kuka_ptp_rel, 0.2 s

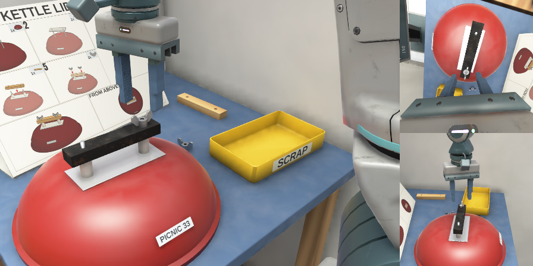R joints -24 12 -36 114 8 57 57, 469 -56 182, -1 0 -100, 96 29 -1, 46. Torso joints 451. Base. Camera 50 234 408, 62 -61 -49, -70 -72 2

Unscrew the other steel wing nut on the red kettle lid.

PTP_REL {A1 0.29, A2 1.06, A3 0.29, A4 1.01, A5 0.86, A6 -1.84, A7 -0.10}
